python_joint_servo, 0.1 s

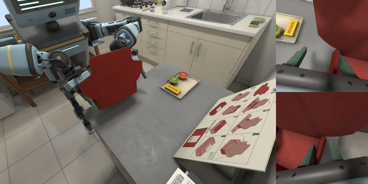R joints 151 25 -112 102 76 -58 60, 619 -63 126, 60 15 -79, 38 -92 11, 38. L joints 135 40 -98 104 60 -72 67, 649 184 105, 65 2 -76, -3 -100 -6, 84. Torso joints 306. Base. Camera 1047 -163 532, -55 46 -70, 68 73 -5
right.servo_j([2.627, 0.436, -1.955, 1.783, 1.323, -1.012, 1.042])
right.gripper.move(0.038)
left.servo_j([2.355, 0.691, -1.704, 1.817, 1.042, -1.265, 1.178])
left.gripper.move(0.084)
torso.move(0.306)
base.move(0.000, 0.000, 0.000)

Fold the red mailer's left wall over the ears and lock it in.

right.servo_j([2.641, 0.578, -1.919, 1.822, 1.455, -1.000, 0.739])
right.gripper.move(0.030)
left.servo_j([2.376, 0.755, -1.712, 1.836, 1.057, -1.330, 1.157])
left.gripper.move(0.074)
